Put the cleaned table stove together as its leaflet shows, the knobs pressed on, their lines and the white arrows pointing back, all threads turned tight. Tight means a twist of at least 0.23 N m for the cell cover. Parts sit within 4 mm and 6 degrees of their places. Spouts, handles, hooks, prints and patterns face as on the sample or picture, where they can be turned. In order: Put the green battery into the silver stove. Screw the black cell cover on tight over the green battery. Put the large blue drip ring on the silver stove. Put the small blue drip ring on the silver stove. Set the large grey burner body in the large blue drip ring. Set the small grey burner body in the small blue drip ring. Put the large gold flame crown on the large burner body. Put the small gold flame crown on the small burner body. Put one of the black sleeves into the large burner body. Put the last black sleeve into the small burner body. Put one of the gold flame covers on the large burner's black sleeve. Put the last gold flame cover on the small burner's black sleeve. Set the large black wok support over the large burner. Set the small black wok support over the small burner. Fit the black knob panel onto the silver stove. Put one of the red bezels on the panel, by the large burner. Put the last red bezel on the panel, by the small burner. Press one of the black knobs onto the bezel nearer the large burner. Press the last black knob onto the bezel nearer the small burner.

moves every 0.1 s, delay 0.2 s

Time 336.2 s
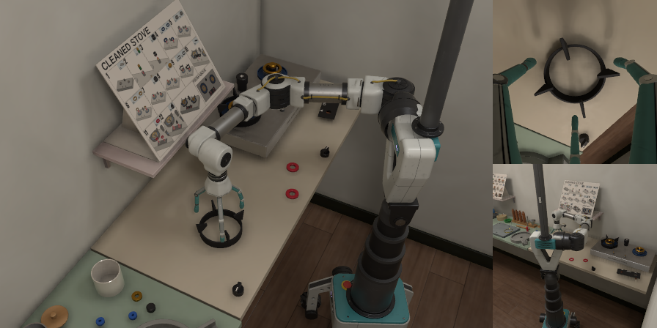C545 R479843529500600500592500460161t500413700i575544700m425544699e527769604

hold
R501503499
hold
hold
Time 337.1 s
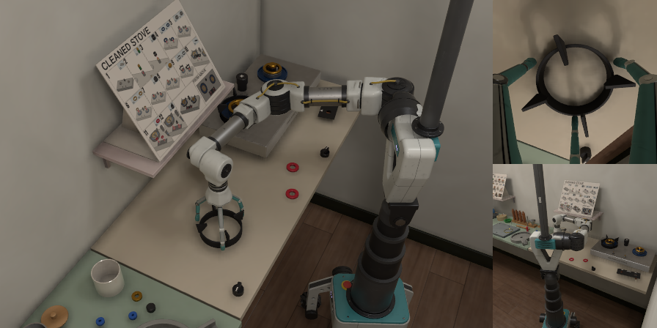C545 R479852529500600500592500460158t500415700i574543700m426543700e528773604

Rt500505500i497498500m504498500
Rt500505500i497498500m504498500
Rt500499500i497498500m504498500
Rt500501500i499500500m501499500
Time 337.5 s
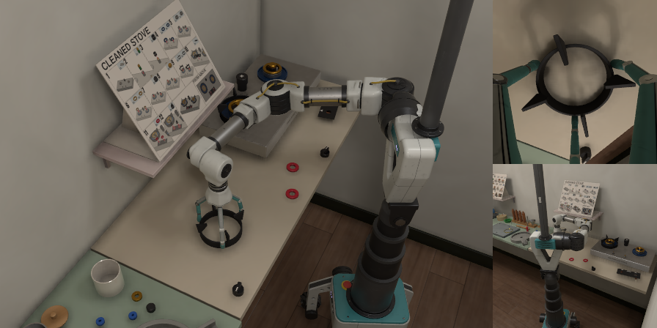C545 R479852529500600500592500460144t500422699i569540700m433539699e528773604

Rt500516501i482490502m518489502
Rt500531501i464479501m537479501
Rt500540500i450470498m551471497
Ri450470498
R502495499i449470498m551470497
R502490499
R502482501m551471497
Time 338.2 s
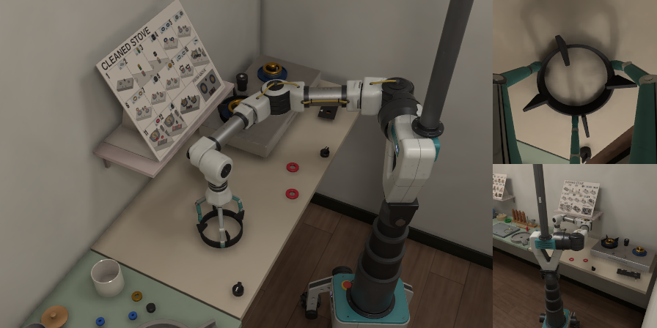C545 R479852529500600500592500460138t500426699i567539700m435538700e528773604

R502472504
R503469507
R503471509
R504479507
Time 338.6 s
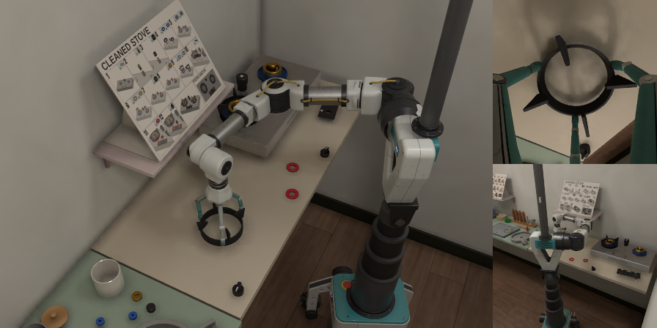C545 R479848530500600500592500460138t500426699i567540700m435538700e528772605

R503487505
hold
hold
hold
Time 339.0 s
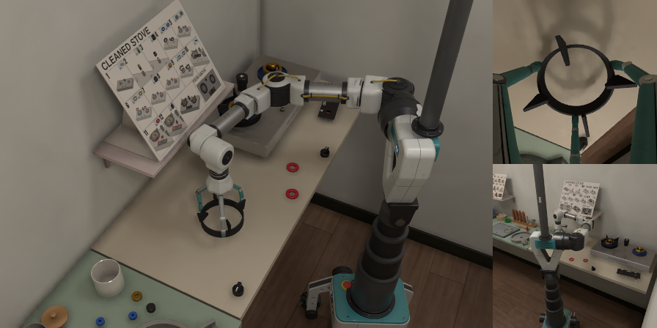C545 R480841533500600500592500460138t500426699i567539700m435538700e528768608

R508494505i448471497m551472496
R516491512
R527486525500501500500
R537483537
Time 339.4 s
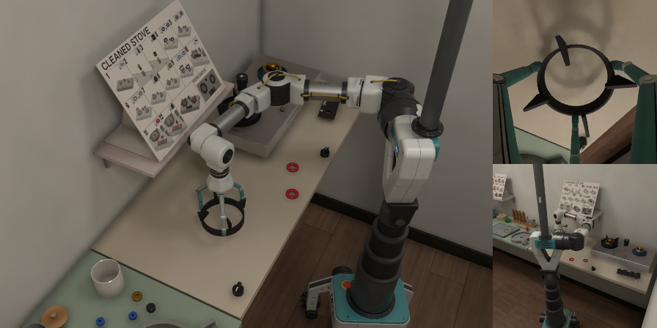C545 R481841533500600500592500460138t500427699i567540700m435539700e528768608

R543480547i449471498
R546478552
R544477555
R542477557501501499500
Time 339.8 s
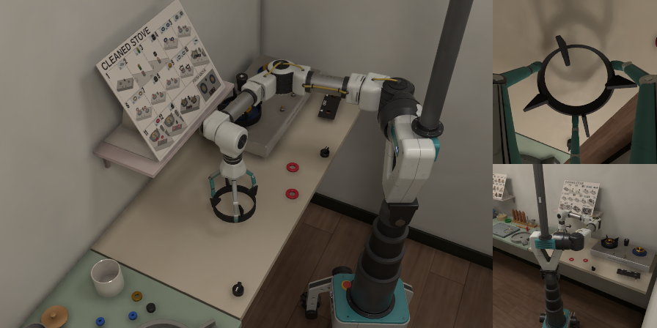C545 R492836546499600500591501459138t500427699i567540700m435539700e533766622

R538477559
R536477561i449472498m552473497
R532477563
R529477565500501499500e551491553
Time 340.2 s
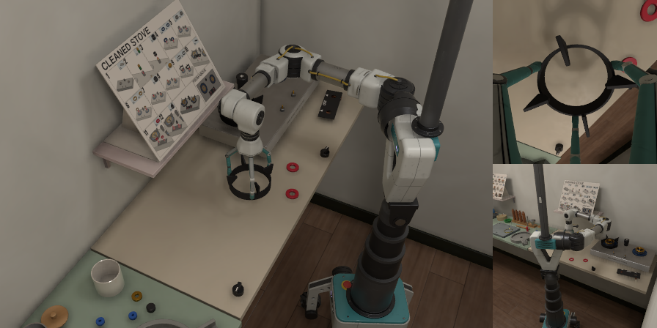C545 R505829565499600500591501458138t500427699i567540700m435539700e543764642

R526477566e554492550
R523477566e555493545
R521478567e557494541
R518477567i449473498e558494537
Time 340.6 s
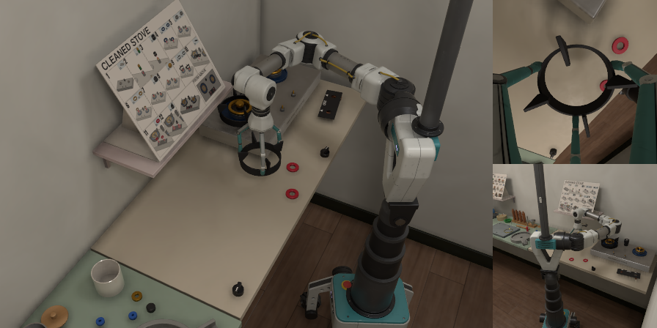C545 R514823587499600500591500458138t500427699i567540700m435539700e559761660

R515478568
R513479569501501500500
R511483570
R510486571i449473498m551473497
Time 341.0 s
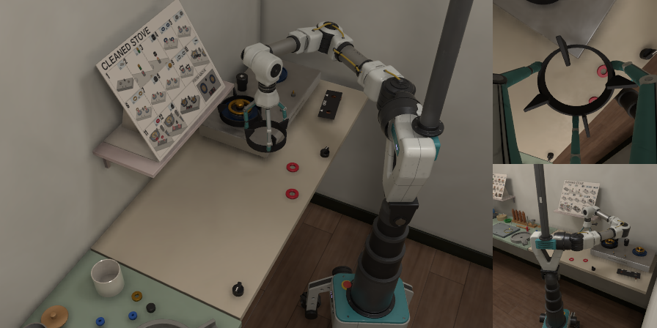C545 R519816609500600500591500458138t500427699i567540700m435539700e577759672

R509489572
R507493572
R506495573501501500500
R505496573
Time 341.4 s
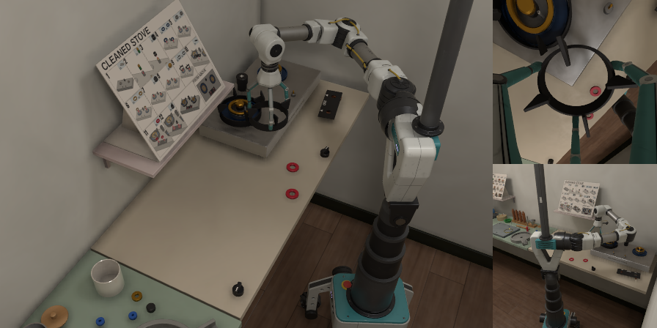C545 R522813633500600500590500457138t500427699i567540700m435540700e593759679

R505496573i448474498m551474497
R505497573501501500500
R505497572
R504496573
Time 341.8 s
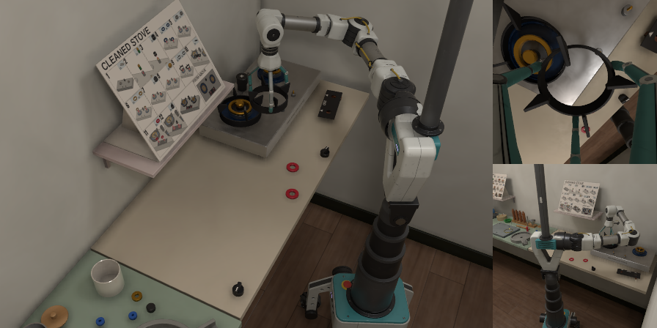C545 R523812658500600500590500456138t500428699i567541700m435540700e605760682

R505496573
R506496572
R507497572501501500500
R508496572m551475497
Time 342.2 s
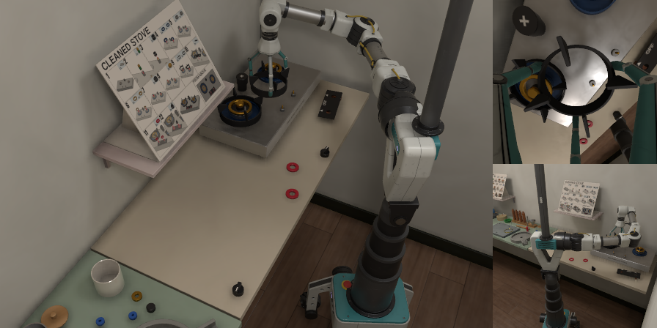C545 R523812682500600500590500456138t500428699i567541700m435540700e610760683

R509496572
R511497572
R512500571501501500500
R513507567
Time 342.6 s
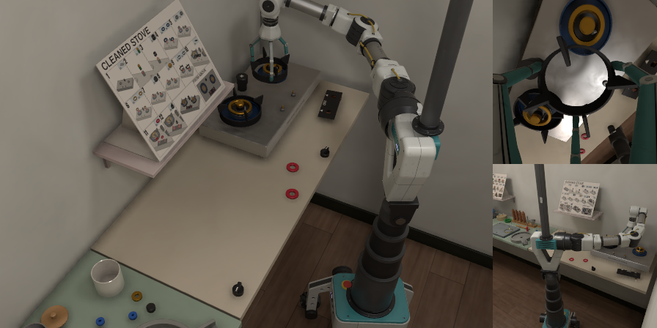C545 R525812706500600499589499455138t500428699i567541700m435540700e610760683

R512523553
R510538536
R507542518
R504536507i448474498m552476497e500505500
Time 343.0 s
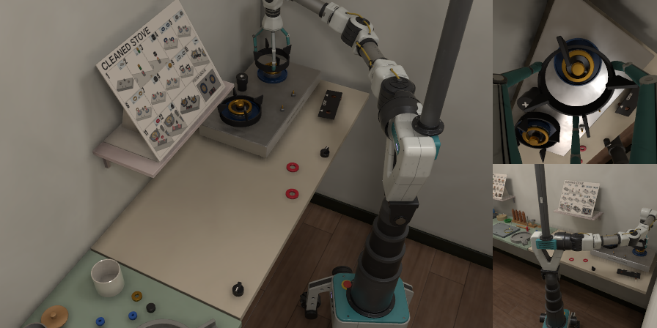C545 R529817727501600499589499454138t500428699i567541700m435540700e605760682

R502522501e499502500
hold
hold
hold
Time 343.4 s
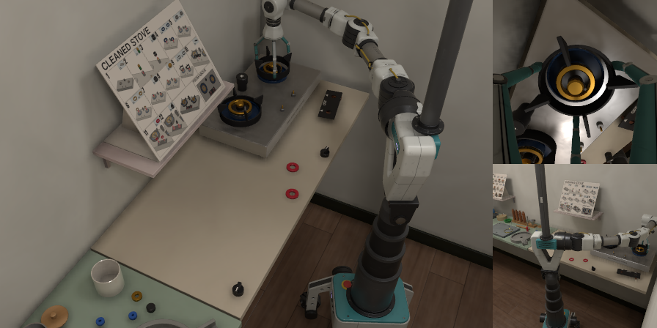C545 R530829731501600500589500454138t500428699i567541700m436541700e606762682

hold
Rt500534500i447475498m551475497
hold
hold
R501495497
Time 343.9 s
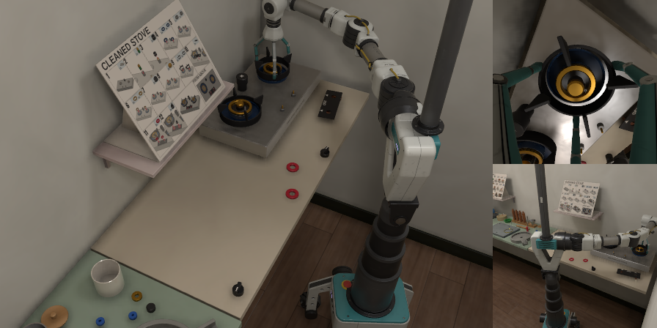C545 R530830731500600500589500454138t500429699i567542700m436541700e606762682

R501495496
hold
hold
hold
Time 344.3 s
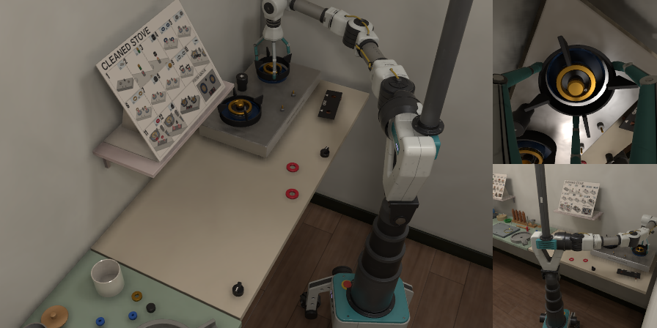C545 R530829731500600500589500454138t500429699i567542700m435541700e606762682

hold
R501499499500500501500i447473498m552476497
R501501500
R501503500
R501503499
R501504498
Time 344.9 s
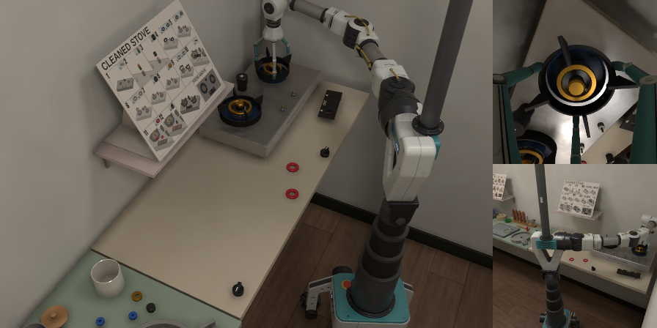C545 R529830731500600500589500454138t500429699i567542700m435541700e607762682

R501505498
R502505498
R501505498
Rt501533500m552477497
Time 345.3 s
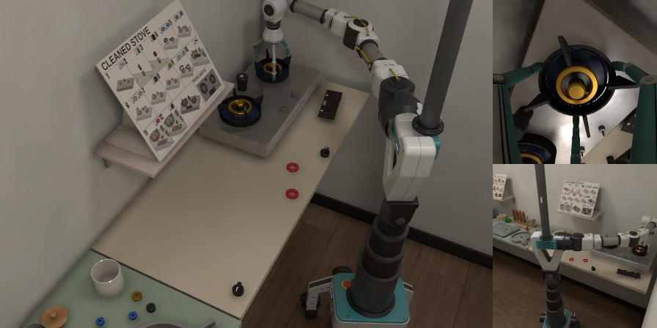C545 R529832731500600500589500454138t500429699i567542700m436541700e606762682

hold
hold
hold
R502498498t500516501i473487502m527489501
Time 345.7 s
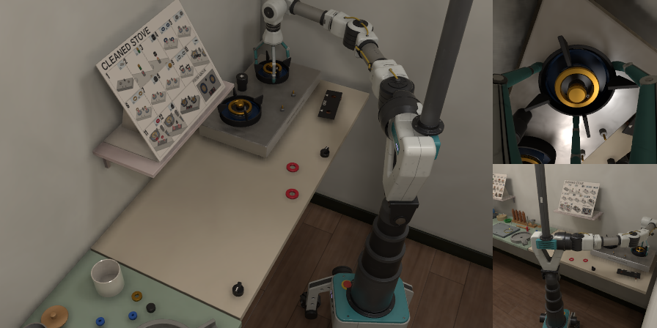C545 R529834731500600500589501454138t500429699i567542700m436541700e607763682

Rt500499500i500500501m500500501
Ri501500500m499500500
Rt500499500i501500500m499500500
Rt500499500i501501500m499501500
Rt500498500i501501500m498501500
Rt500487500i507503500m493503500
Rt500487500i508502500m492502500
Rt500492500i504500500m495500500
Ri499498500
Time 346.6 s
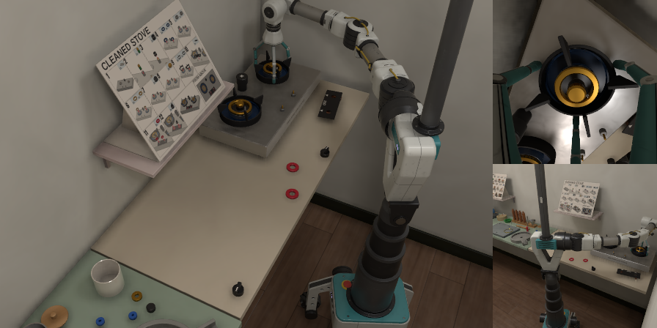C545 R529834731500600500589500454152t500421699i573545699m430544700e606763682

R501497498i497497500
R501494498
R501490498
R501486498
R501486498
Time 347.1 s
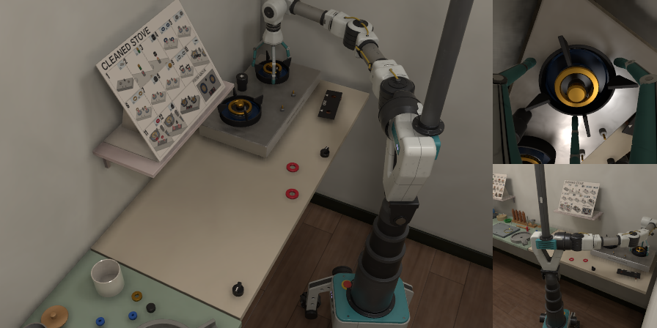C545 R529834731500600500589500454161t500413699i575544699m425544699e606763682

hold
hold
hold
hold
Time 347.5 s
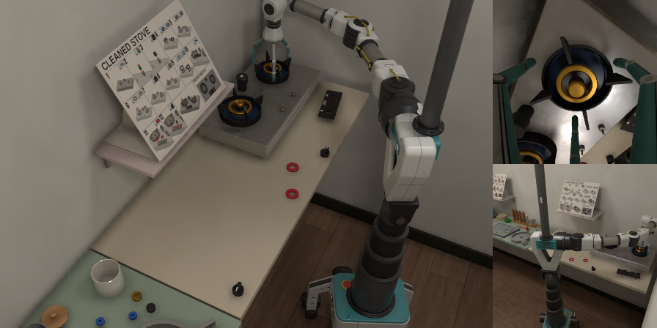C545 R529831731500600500589500454161t500413699i575543699m425544699e606762682

R502490498t500503500i497498500m502498500
R502480498t500509500i493496500m507495500
R502464498t500512500i490494500m510494500
R506454495500499500500t500512500i490494500m510494500
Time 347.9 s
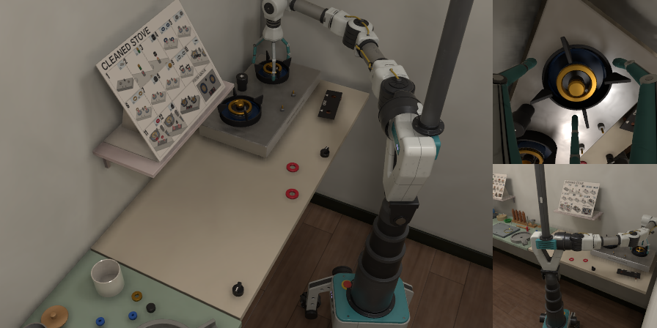C545 R529829731500600500589500454156t500416699i573542700m427542700e606762682

R520456487500498500500t500512500i490494500m510494500
R537466478500497500500t500505500i498499500m503498500
R551480471500497500500t500508501i490494501m510494501
R558491467500497500500t500503500i498499500m502499500
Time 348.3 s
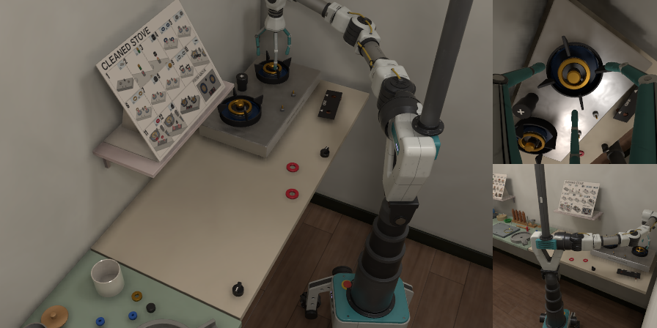C545 R532816729499600500589501455124t500432699i560534699m440534699e608760683

R560499465500496500500t500503500i496498500m504498500e567507498
R560503464499496500500t500509500i489494500m511494500e566509494
R560505464499496500500t500501500i499499500m501500500e564510490
R560507464499496500500e563508486
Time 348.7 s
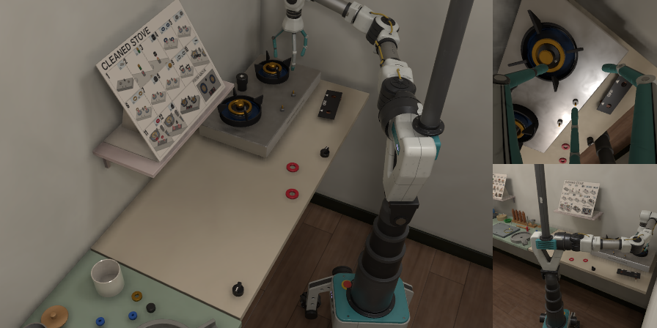C545 R550814719499600502591501459113t500437700i555532700m445531700e629760683

R559512465499496499500e561510483
R558517465499496499500e560503479
R556523466498496499500e559498476
R554528468499496499500
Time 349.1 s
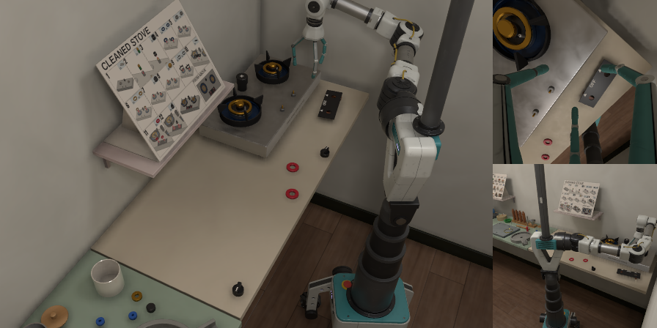C545 R570817709499600502593502463112t500438700i554531700m445532700e651763679

R551533470499496500500
R547539472499496500500
R535546479e535508477
R523550486e521510485
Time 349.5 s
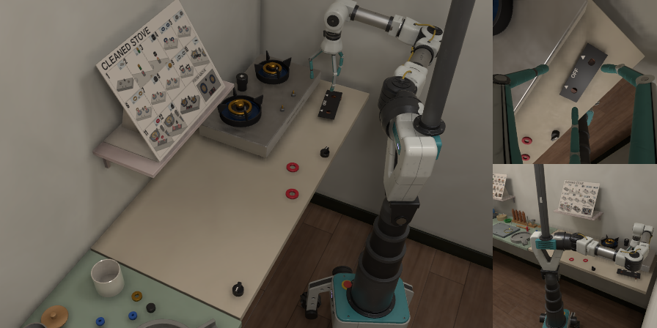C545 R587826699499600501594501467113t500438700i554531700m445532700e670763671

R511546492e509511493
R504537496e502509498
R501522498
hold
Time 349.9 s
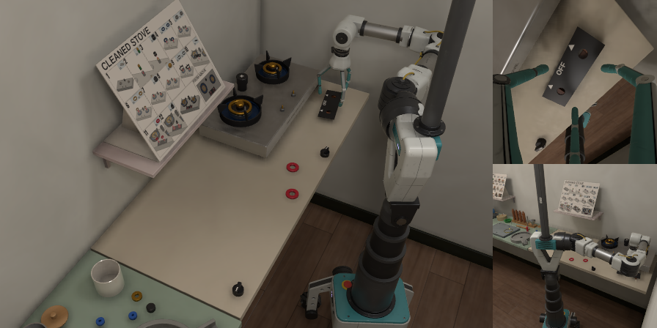C545 R595842694500600500595500469113t500438700i554531700m445532700e680766665

hold
R500500499
hold
hold
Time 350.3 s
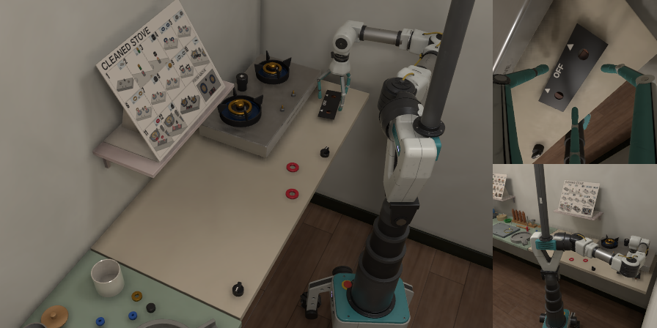C545 R595846694500600500595500469113t500438700i554531700m445532700e680767665

hold
hold
R498499500
hold
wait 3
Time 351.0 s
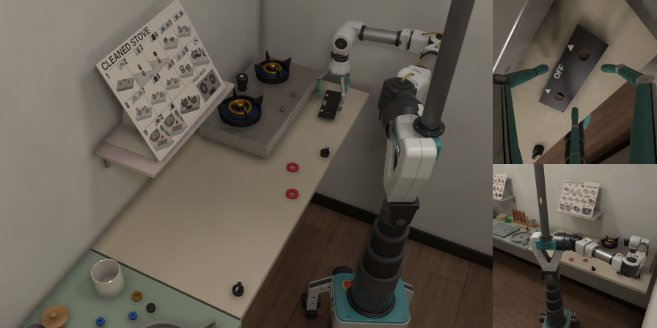C545 R595847695500600500595500469113t500438700i554531700m445532700e680767665

R500506498
R500512498
R500516498
R500516498
R500511498
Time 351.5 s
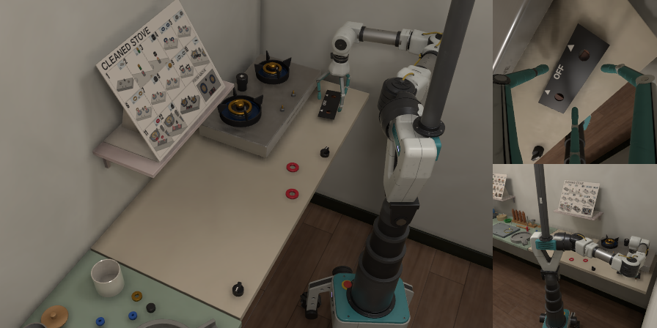C545 R595848694500600500595500469113t500438700i554531700m445532700e679767665

hold
hold
hold
hold
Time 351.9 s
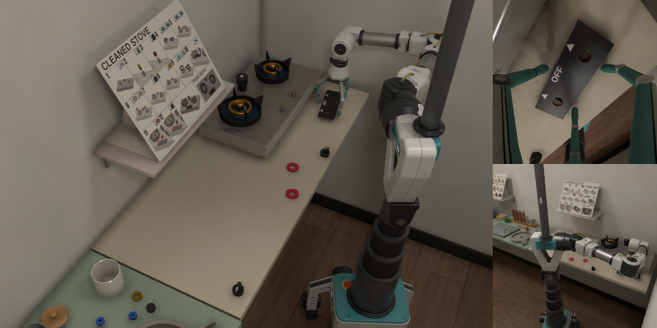C545 R595853694500600500595500469113t500438700i554531700m445532700e679767665

Rt500505500i496498500m504498500
hold
Rt500505500i496498500m504498500
Rt500505500i496498500m504498500
Rt500505500i496498500m504498500
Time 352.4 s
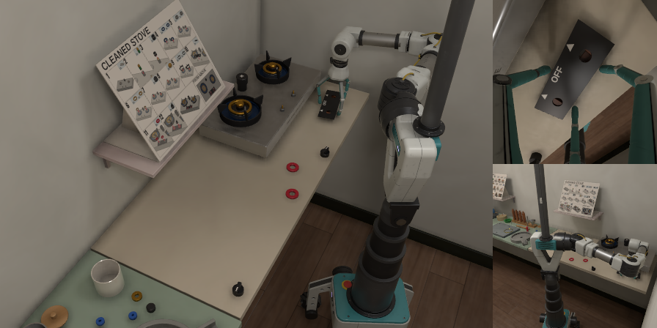C545 R595853694500600500595500469104t500442700i551529700m449530700e679767665

Rt500505500i496498500m504497500
Rt500505500i496498500m504497500
Rt500499500i501500500
Rt500501500i500499500m500499500
Rt500505500i494496500m505497500
Rt500509499i490494499m509494499
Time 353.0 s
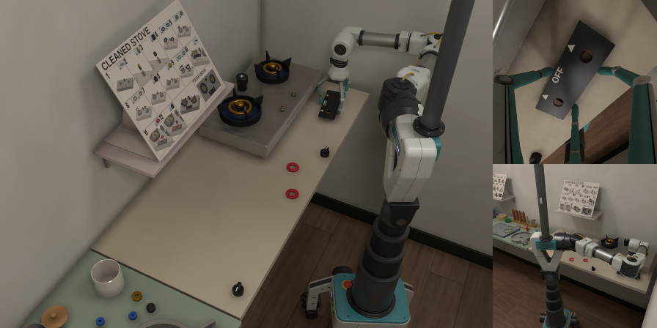C545 R595853694500600500595500469096t500446700i548528700m453527700e679767665

hold
R500494499t500509499i492494499m508494499e498504501
R499487499i494494500
R499475499m507494500
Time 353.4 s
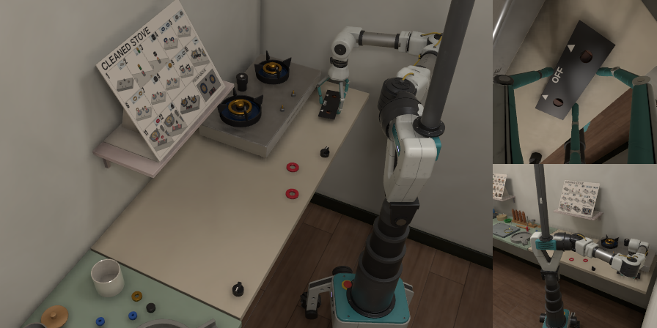C545 R595853694500600500595500469091t500448699i544527699m455527699e679767665

R500462499t500508500m507493500
R500457499e499493501
R500460499e499495501
R500471499e497498502
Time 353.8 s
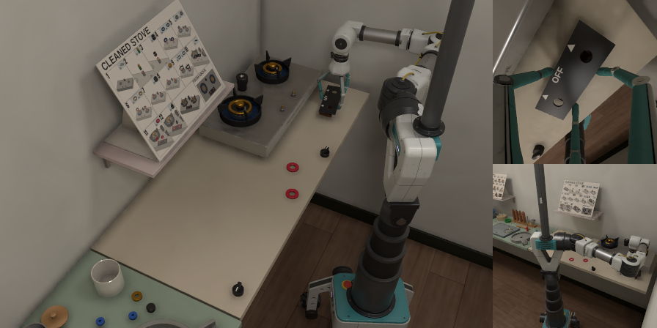C545 R595845694499600500595501469091t500448699i544527700m456527700e680767665

R500483499
Ri494493499m506493499
hold
hold
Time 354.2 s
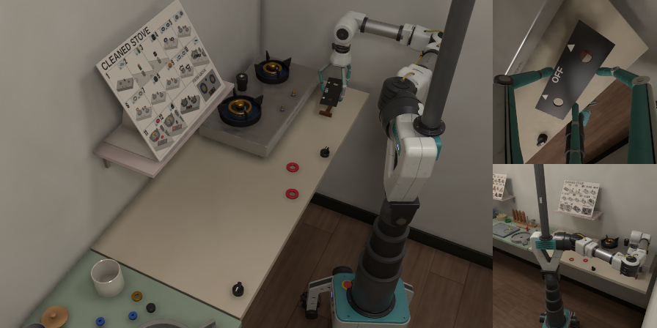C545 R595836694499600500595501469091t500448699i544527700m456527700e680765665

hold
R494493497
R487486495500501499500
R474478491500503499500
R463473488500505500500i495494500m505493500e467497521
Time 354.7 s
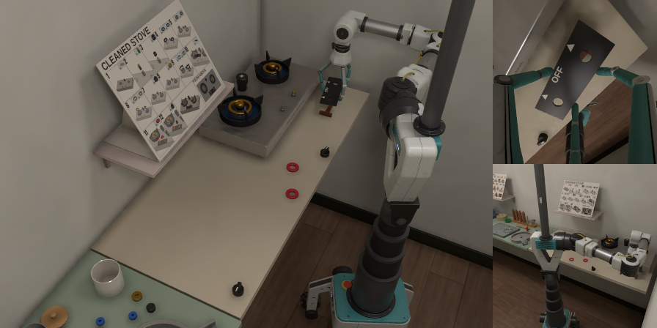C545 R594835694499600500595501469091t500447699i544526699m456526699e680765665

R452471485500505500500e459499525
R445470483500506500500
R441472481500505500500
R440473481500506500500
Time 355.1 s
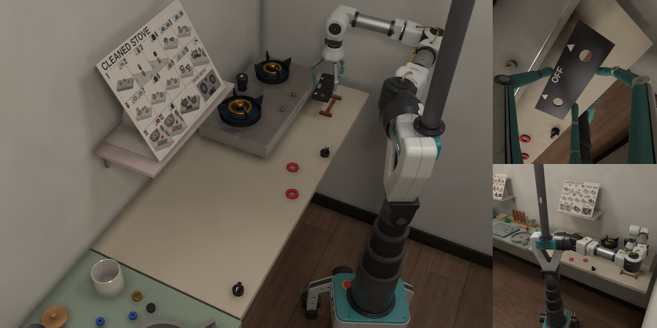C545 R584828691500600500594500465091t500447699i545526700m455526700e671764671

R439475480500506500500
R440479480500506500500
R443491481500505500500i496493499
R449506483501504500500
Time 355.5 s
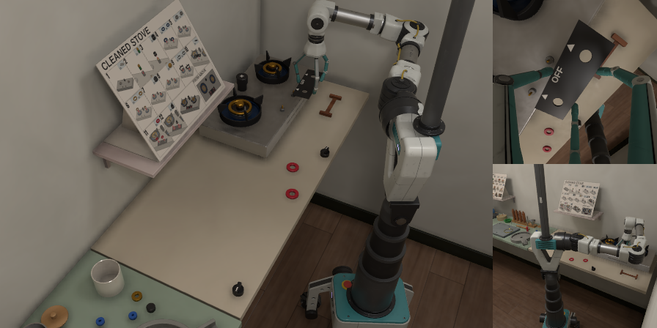C545 R565819686500600500591500459091t500447699i544526700m455526700e653762679

R465527488e470502506
R482542493e488505503
R495544497500501501500
R501536499
